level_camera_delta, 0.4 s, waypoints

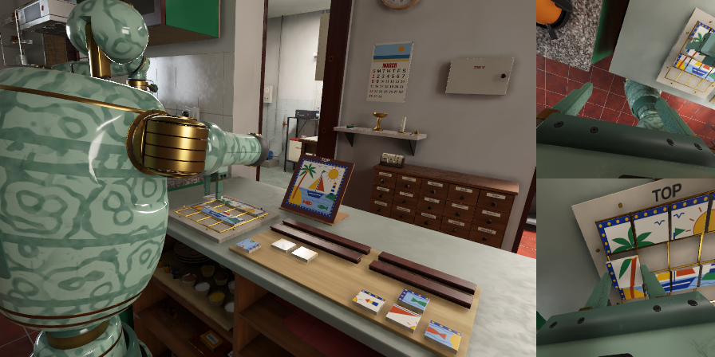R -187 354 1068, 0 100 0, 77 0 -63, 51. L -454 118 1090, 0 100 0, 85 0 -53, 110. Base. Camera 413, 1 26 97, 100 -6 0

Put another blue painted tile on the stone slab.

R500522502500498500494 L500499500
